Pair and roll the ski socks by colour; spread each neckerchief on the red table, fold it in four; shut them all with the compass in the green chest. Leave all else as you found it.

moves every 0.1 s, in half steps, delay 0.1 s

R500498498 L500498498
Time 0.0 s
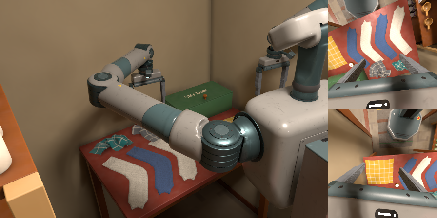C530 R614663555500600500407500464128e674547517 L472668547500600500407500464128e444602466

B503501502
B510503506
B519506511
B529510516
B537513522
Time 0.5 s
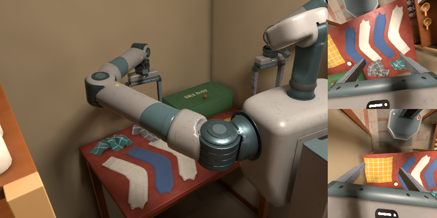C530 R608662559499600500407500462128e670547522 L466667548500600500407500462128e441602467

B544515526
B548517528
B550518529
B549518530
B548517529
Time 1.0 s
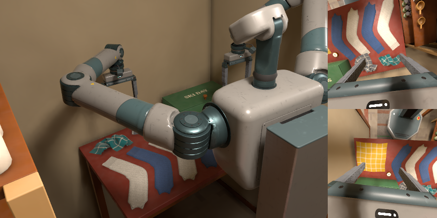C530 R576663580500600500411500454128e643547546 L436668555500600500411500453128e420602471

B544515527
B538513523
B531510519
B523507513
B512504508
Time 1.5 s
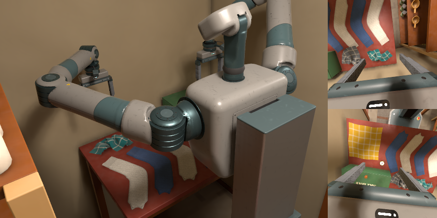C530 R547663594500600500416500446128e616547567 L410668557500600500416500446128e400602472

hold
hold
hold
hold
hold
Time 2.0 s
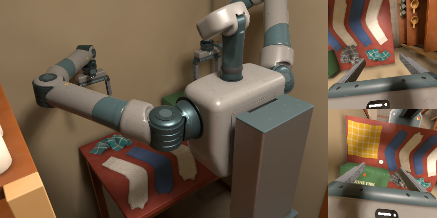C530 R545662594500600500416500445128e612547570 L408667556500600500416500445128e397602472

hold
hold
hold
hold
hold
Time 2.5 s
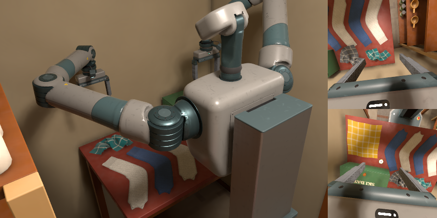C530 R545663595500600500416500445128e611547570 L408668557500600500416500445128e397602472

hold
hold
hold
L518506504502498500496
L536514514503496503490
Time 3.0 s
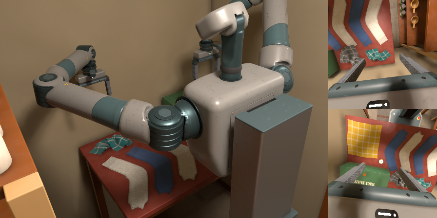C530 R545663595500600500416500446128e611547570 L408668557500600500416500445128e397602472

L557524522505492503500
L567530529505492503492
L577536533505490503500
L582538538507490506492
L588540539507488506500
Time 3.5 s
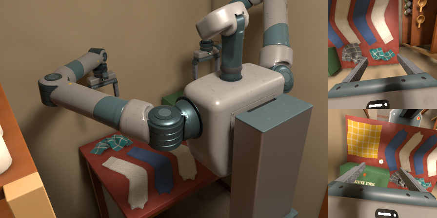C530 R545663595500600500416500446128e611547570 L418673562498600503419500442110e399604477

L593542543509488506491
L597546544507486506500
L600548546509486506492e547516567
L602548547509486506500e552518571
L604550547509486506491
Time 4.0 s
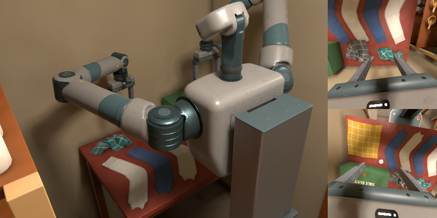C530 R545663595500600500416500445128e611547570 L438683572492599507425499433085e406608489

L604548547509486506500
L603550545509486506492
L601548544509488506500
L597546544507488506492
L593544543507488506500
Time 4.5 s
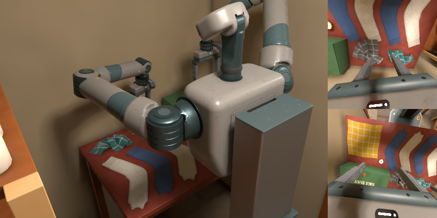C530 R545663595500600500416500445128e612547570 L459694583487598512432500426060e419613504

L588542539507488508494
L582540536507490508500
L575536533507490506496
L567530529505492505500
L556524524505492503500
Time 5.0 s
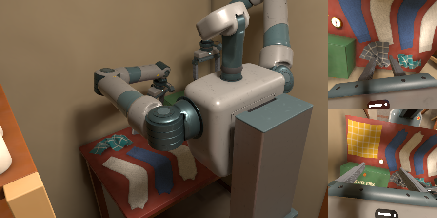C530 R545663595500600500416500446128e612547570 L477702591481597514439499421050e435618517

L538516514
hold
hold
hold
hold
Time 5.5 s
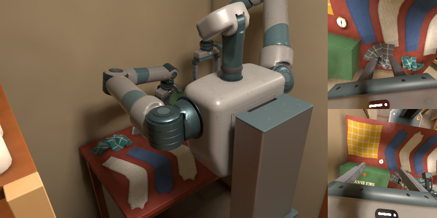C530 R545663595500600500416500445128e611547570 L483705594479597515441500419050e442621521

hold
L500498498
hold
L501496496
hold
hold
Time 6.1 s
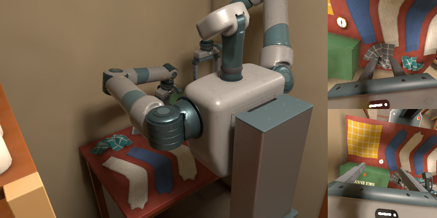C530 R545663595500600500416500446128e611547570 L483705594479597515441500419050e442621521

hold
hold
B499504500
B495516501
B489531502
B484544503
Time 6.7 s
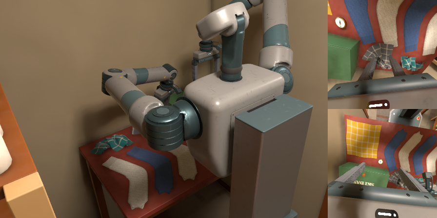C530 R543664593499600499416499445128e610547568 L481706592479597515441499419050e440621519

B482549504
B483548504
B487538503
B492522502
hold
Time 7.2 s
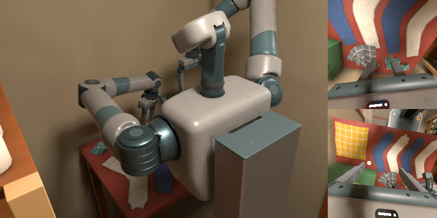C530 R525662571501600500417501444128e594547550 L463704569480597516442501419050e425621499

hold
hold
hold
hold
hold
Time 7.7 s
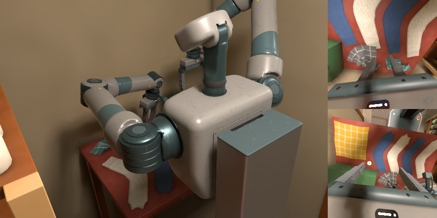C530 R527663573500600499417499444128e593547549 L465705571479597515442500419050e424621497

hold
hold
hold
hold
hold
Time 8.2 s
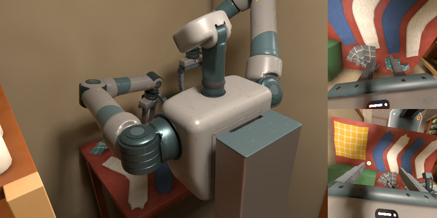C530 R526663572500600500417500444128e593547549 L464705571479597515442500419050e424621497

hold
hold
R500498498
R506498499
R516496503500504500500
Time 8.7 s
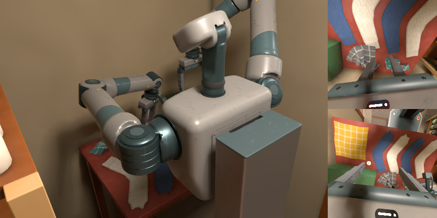C530 R526663572500600500417500444128e593547548 L464705570479597515442500419050e424621497

R529492506502506498500
R541490511502510498500
R554488514503510497500e546510496
R568490515503514497500e560516495
R580490517503516497500e572518491
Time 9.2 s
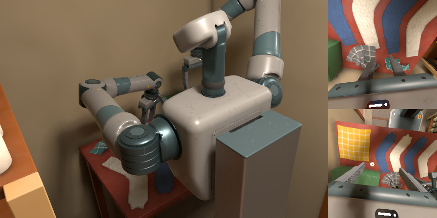C530 R533661575501600501414501449128e598547547 L464705570479597515442500419050e424621497

R593492516503518497500e579520486
R601494514503520497500e588524482
R607498509503522497500e594532481
R612504504501524496500e598542480
R613512498501524496500e601552479
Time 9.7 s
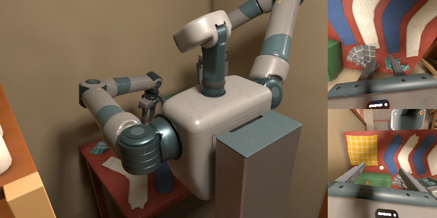C530 R553661578502600502408503461128e616552544 L464705570479597515442500419050e424621497

R612522492499524496500e601562477
R608530484499524496500e601572477
R601538477497522497500e597584478
R592548471495522497500e594594480
R581558464495520497500e588604482
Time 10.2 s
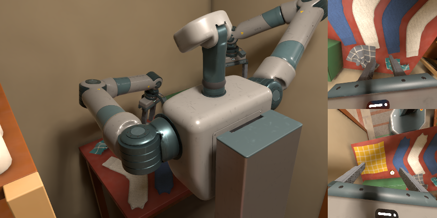C530 R573665577504600501403504475128e639565538 L464705570479597515442500419050e424621497

R568564461492518498500e579614486
R552570458492514498500e568622490
R536574457492512500500e557630494
R518578455494510501500e543636499
R501576455494506501500e532642505
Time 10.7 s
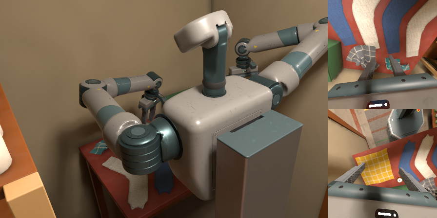C530 R587679570504600495401503487128e656588534 L464705570479597515442500419050e424621497

R485576456e518646512
R472572459496500501500e504646519
R459568462e491648521
R448562464498496502500e480642524
R439552468500494502500e467636528
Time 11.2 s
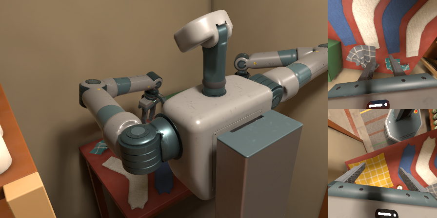C530 R583696561502600491401501490128e660616535 L464705570479597515442500419050e424621497

R434544473502492502500e456622531
R429538477504492501500e452612533
R429532478506492501500e446598533
R429524480506490501500e441586534
R430518483508490502500e442574532
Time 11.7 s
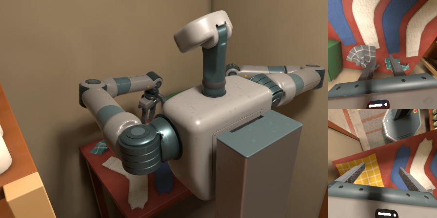C530 R571705557502600492401501485128e652640541 L464705570479597515442500419050e424621497

R434512486507492504500
R439508487507492504500
R447504489506492501500
R453502490506492501500e457538521
R461500492e461524520
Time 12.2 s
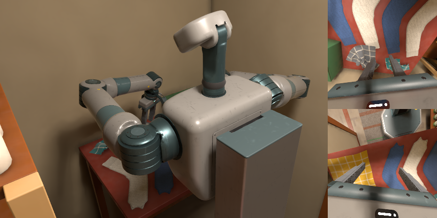C530 R558708554501600497402500479128e641653547 L464705570479597515442500419050e424621497

R471498494504496501500e472516514
R480498496504498501500
R489498496
hold
hold
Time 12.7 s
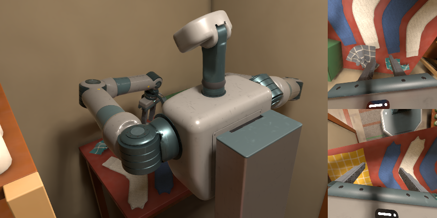C530 R552708553500600500403500476128e635657550 L464705570479597515442500419050e424621497

hold
hold
hold
R499496496
hold
R499496494
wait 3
R485504484500502500492e486504509 L504506499
R468512470500504500481e470508518 L510514502
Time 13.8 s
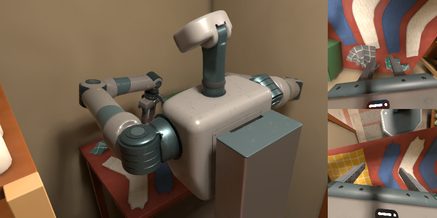C530 R552708553500600500403500476128e635657550 L464705570479597515442500419050e424621497

R449520454500506500500e449514528 L518526504
R437526443500508500487e434526531 L521532507
R428532433500508500500e421530534 L525536507
R423534428500510500486e413534534 L527538510
R418536425500510500500e400526538 L527540510502502500500
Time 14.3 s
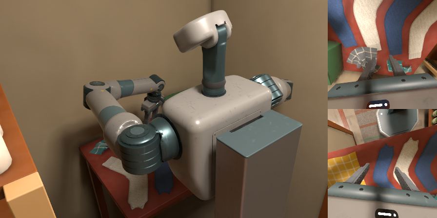C530 R543712545500600500402500481096e625661555 L467710572479597515442500419050e428624499

R416536423500510500487e392528534 L527542510
R416536423500510502500e389524529 L527542510
R418536423500510502489e389524523 L527542510
R422534428500510502500e391516521 L527540508
R427532433500508500492e395520514 L525536509
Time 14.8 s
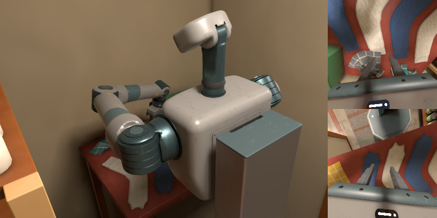C530 R526720530500600500401500488058e602667561 L473719575479597515441500419050e434631501

R437528441500508500500e409522505 L521530509
R445522449e424518502 L517526506
R467514464e453510500 L512516503
R482506480500502502500
hold
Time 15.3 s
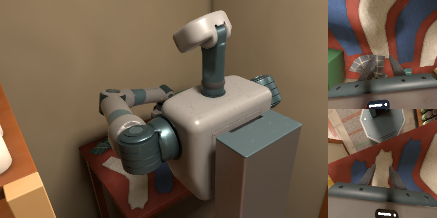C530 R514726519500600500400500493050e583671563 L477726577479597515441500419050e440635503

hold
hold
hold
hold
hold
L499498496
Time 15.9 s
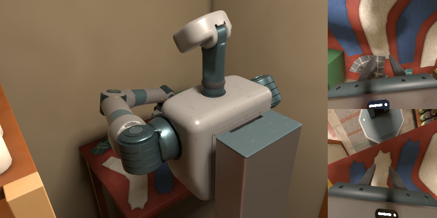C530 R513726518500600500400500493050e583671563 L477726577479597516441500419050e440636503

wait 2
R499520496 L503518497
R500540492 L507538497500498500500
R500556490 L511552496
R502556490 L513552499500496500500
R500550492 L513546499
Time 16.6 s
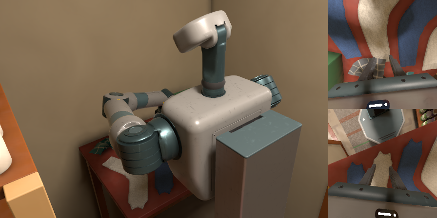C530 R513732517500600500400500493050e584673561 L478731576479597515442500419050e442639503

R502544490 L509542496
R500538492 L505534497502498500500
R499530494500500500500 L505528497
R499522496 L502520498
R500516498 L503516497
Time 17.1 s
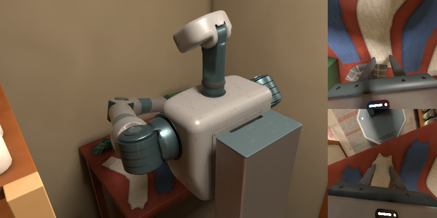C530 R513742516500600500400500493050e585678558 L480741577479597515443500418050e446645503

R500510498 L501510496
R500508498 L499506496
L498502498
hold
hold
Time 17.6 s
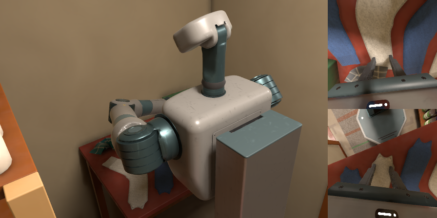C530 R513744516500600500400500493050e586679558 L480743577479597515443500418050e447646502

hold
R498500498 L498500498
R498502498
hold
L501500496
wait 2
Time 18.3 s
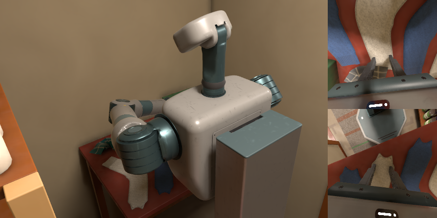C530 R513744516500600500400500493050e586679557 L480743577479597515443500418050e447647502

hold
R500498498500500500493 L498498498500500500493
hold
hold
hold
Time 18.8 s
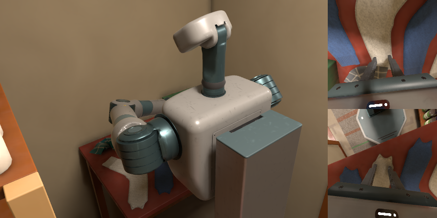C530 R513744516500600500400500493043e586679557 L480744577479597515443500418043e448647502

R499498496500500500494 L500498498500500500494
hold
R498498498500500500494 L500498498500500500494
R500500498
R500500498500500500493 L499498496500500500494
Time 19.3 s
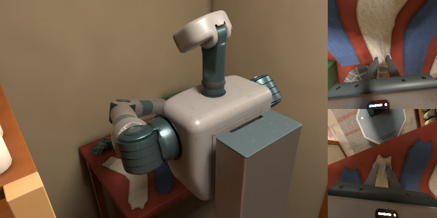C530 R513744516500600500400500493031e586679557 L480744577479597515443500418031e448647503

hold
R500498498502500500494 L499498496500500500493
hold
R500498498500500500494 L498498498500500500494
hold
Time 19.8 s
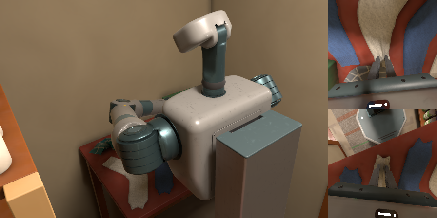C530 R513744516500600500400500493018e586679557 L480744576479597515443500418018e448647503

R498498498500500500496 L498498498500500500496
hold
R498498498500500500497 L500498498500500500497
hold
hold
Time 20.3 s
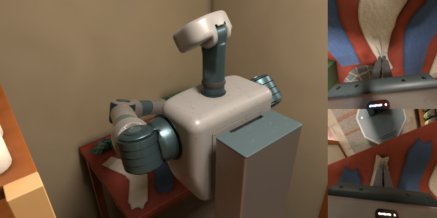C530 R513744516500600500400500493002e586679557 L480744577479597514443500417005e448647503

hold
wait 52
R508496491 L508494493
R517492489 L515490489
R523486487 L522484484
R521480486 L522480484
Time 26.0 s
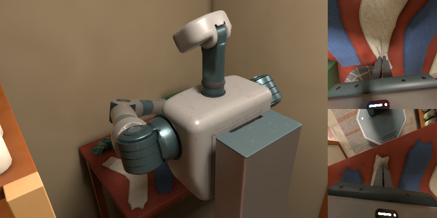C530 R514744515500600499400500493002e587679557 L482743576479597514443500418005e448646503

R517476487 L517476487
R510472490 L512472490
R508464493 L505464495
R503456497500500498500 L501454496
R500442498 L498440498
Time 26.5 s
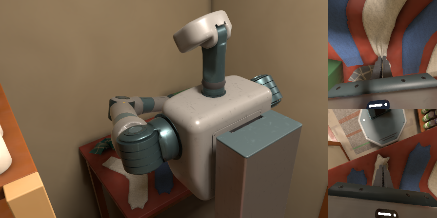C530 R517739513499600499400499493002e589677558 L485739574479597515443500418005e447644503

R498430500 L498430500
R498422500e475458529 L498420500
R498418502e469436538 L498416500
R496420501e469430540 L498418502
R496424501e471426539 L498426500
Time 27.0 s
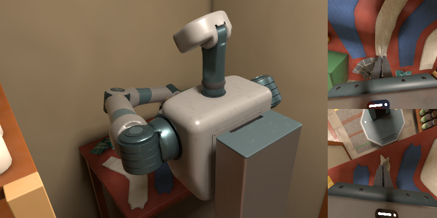C530 R517724514500600500400500493002e585671563 L484723575479597515443500418005e444635504

R498438500e477434532 L496438501
R498452500e482444527 L496450499
R494468499e486462517 L494466499
R491478496 L491478496
R483484492 L483484492
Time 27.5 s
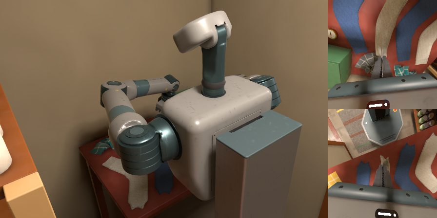C530 R517714514500600500400500493002e579658569 L484713575479597514443500418005e442627504

R476488487 L476486487
R465490480e452486506 L467488481
R458490475e439474509 L460490475
R451490471e429474505 L451492471
R446490468e423488498 L444492467
